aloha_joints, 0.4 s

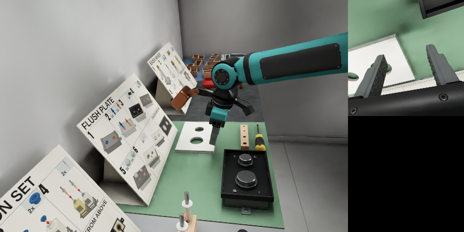R joints 47 10 96 5 62 -22, 577 -527 90, 20 -11 -97, 44 90 -1, 56. Camera 772 186 552, -8 -89 -45, -98 15 -10
[0.818, 0.172, 1.676, 0.084, 1.075, -0.391, 0.51]

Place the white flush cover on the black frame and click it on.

[0.894, 0.369, 1.422, 0.072, 1.227, -0.526, 0.51]
